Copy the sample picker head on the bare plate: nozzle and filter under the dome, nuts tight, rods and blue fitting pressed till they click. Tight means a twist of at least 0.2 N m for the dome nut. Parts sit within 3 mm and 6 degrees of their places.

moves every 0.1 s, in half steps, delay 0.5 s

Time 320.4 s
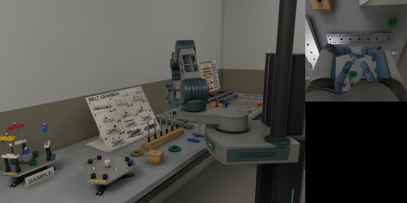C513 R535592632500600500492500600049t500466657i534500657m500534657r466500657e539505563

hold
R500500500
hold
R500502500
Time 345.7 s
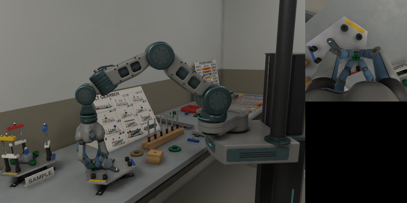C513 R437602453500600500409500542025t500479657i522500657m500522657r477500658e502507464

Rt500499501
R500500500500502500500t500503501i495500500m500496501r505500500
R500500500500504500500
R500506500500504500500t500505500m500496500
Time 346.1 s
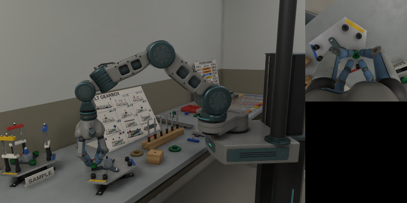C513 R437600453500600500409500542028t500477657i524500657m500523657r477500658e503506464

R500516502t500504498i495500498m500495498r506500498
R500518502t500501499i499500499m500498499r502500499
Ri500500501r499500500
Ri501500500r500500501
Rt500503499i495500498m500495498r505500498
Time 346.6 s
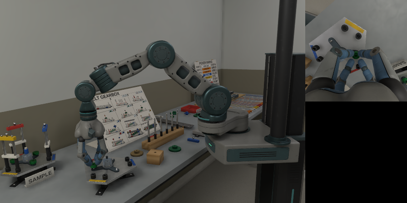C513 R437600453500600500410500544021t500480658i519500657m500520658r481500658e503507464

Rt500504499i493500497m500494498r507500497
Rm500494497
Rt500503499m500495498
R500508500500526500500m500495498r506500498
R500508500500574500500t500503498i496500498m500496498r505500498
R500508500500608498500t500504498i495500498m500496498r505500498
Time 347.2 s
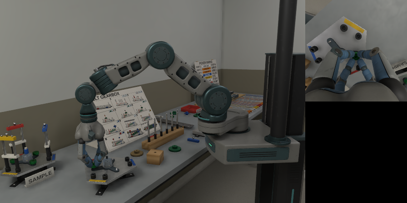C513 R437602454500600500410500544016t500482656i517500656m500517656r483500657e502507464

R500508500500620498500i494500497m500495497r507500497
R500508500500620500500t500503499i493500497m500494497
R500508500500620500500t500503499i492500496m500492496r509500496
R500508500500622500500t500504498i491500495m500491496r510500495e505516491
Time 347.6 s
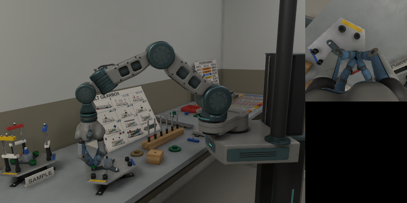C513 R437602454499600500423499564010t500484656i513500655m500513655r487500655e503507464

R500508498500622500500t500505498i490500495m500490495r511500494
R500508498500622500500t500506497i488500494m500489494r512500493
R498508500500620500500i487500493m500488493r514500493
R498508500500594500500t500507496i486500492m500487492r515500491
